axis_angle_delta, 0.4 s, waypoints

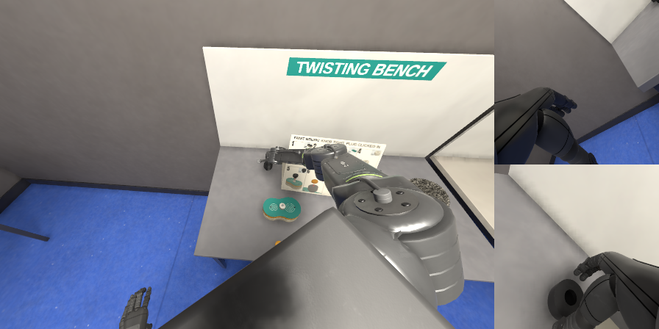R 554 -448 49, 0 0 -100, 85 -52 0, 68, tips 13 -1 105, 20 80 105, 5 80 106, -8 34 55, -18 33 50. L 241 238 121, 42 4 -91, -88 27 -39, 81, tips 12 10 103, 18 -87 105, 3 -89 105, -10 -89 102, -23 -88 86. Base. Head -31 52. Camera 116 -40 791, 53 -32 -79, -52 -85 0

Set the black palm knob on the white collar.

right position: 0.0 0.0 -1.5; rotation: -0.96 -0.10 -0.25 0.2; gripper: 6.8; thumb: 0.0 -0.1 0.0; index: 0.0 0.0 0.0; ring: -0.1 0.0 0.0; little: 0.1 0.1 -0.1
left position: 0.0 0.0 0.0; thumb: 0.0 0.0 0.0; index: 0.0 -0.2 0.0; middle: 0.0 -0.1 0.0; little: 0.0 0.0 0.0
base: 0.0 0.0 0.0
head: 0.1 0.0
